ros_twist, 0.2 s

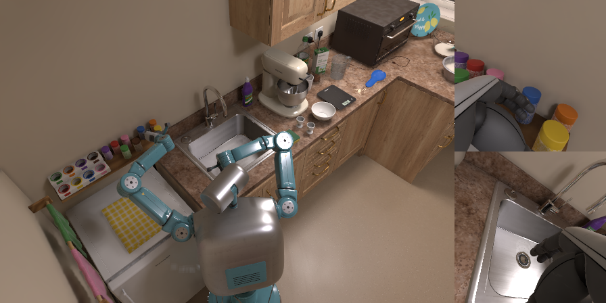R 409 3 1073, 0 0 -100, 100 0 0, 96, tips 15 -12 123, 21 106 124, 4 106 125. L 676 310 1162, 81 -21 -54, -25 -97 0, 66, tips 15 -6 125, 21 -87 126, 4 -87 125. Base. Camera -638 98 2399, 65 -8 -75, -19 -98 -6

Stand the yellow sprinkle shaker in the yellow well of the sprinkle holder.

right_twist: {linear: {x: 0.000, y: 0.000, z: 0.000}, angular: {x: 0.00, y: 0.00, z: 0.00}}
right_gripper: {position: 0.096}
right_thumb: {thumb_x: 0.000, thumb_y: 0.000, thumb_z: 0.000}
right_index: {index_x: 0.000, index_y: 0.000, index_z: 0.000}
right_middle: {middle_x: 0.000, middle_y: 0.000, middle_z: 0.000}
left_twist: {linear: {x: 0.060, y: -0.012, z: -0.042}, angular: {x: 0.04, y: 0.01, z: 0.05}}
left_gripper: {position: 0.067}
left_thumb: {thumb_x: 0.000, thumb_y: 0.000, thumb_z: 0.000}
left_index: {index_x: 0.000, index_y: 0.000, index_z: 0.000}
left_middle: {middle_x: 0.000, middle_y: 0.000, middle_z: 0.000}
cmd_vel: {linear: {x: 0.000, y: 0.000}, angular: {z: 0.00}}
